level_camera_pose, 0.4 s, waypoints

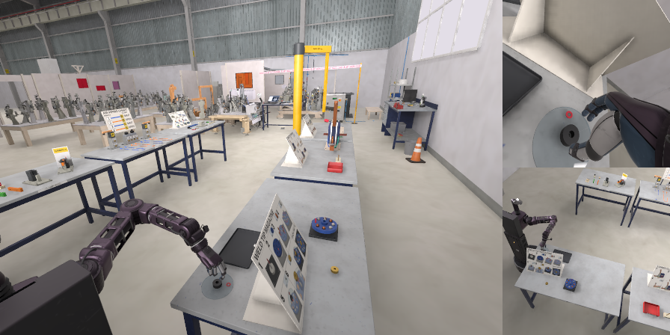R -163 683 698, 0 100 0, 85 0 -53, 46, tips 13 10 104, 20 69 106, 5 69 106, -9 34 55, -18 33 50. Base. Camera 743, -1 35 94, 100 4 0
R459671424500600500585500447046t500500500i500500500m500500500r500500500l500500500 B500500500

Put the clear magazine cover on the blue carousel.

R459681424500600500585500448046r500500499
